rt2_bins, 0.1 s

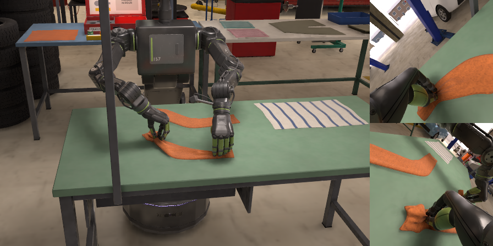R 584 -74 817, 1 0 -100, -13 99 0, 0, tips 14 36 125, 20 50 125, 4 51 126, -13 47 121, -27 50 109. L 728 126 817, 0 0 -100, -99 14 0, 0, tips 15 -36 126, 22 -52 126, 4 -51 126, -12 -47 122, -28 -50 110. Base. Camera 1961 -155 1529, -90 12 -43, 13 99 1

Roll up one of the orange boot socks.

0 129 128 134 128 128 128 255 128 130 126 128 126 127 128 128 128 128 128 128 128 128 128 129 128 135 128 128 128 255 129 122 122 127 132 125 128 130 126 128 128 128 128 128 128 128 128 128
